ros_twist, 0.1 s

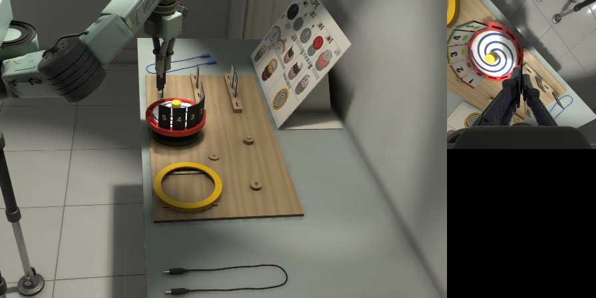R 581 31 174, 0 1 -100, -69 72 0, 2. Base. Camera 510 -1135 826, 17 77 -61, 99 -15 9

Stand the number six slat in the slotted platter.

twist: {linear: {x: -0.018, y: -0.089, z: 0.024}, angular: {x: 0.04, y: 0.01, z: -1.61}}
gripper: {position: 0.000}
cmd_vel: {linear: {x: 0.000, y: 0.000}, angular: {z: 0.00}}
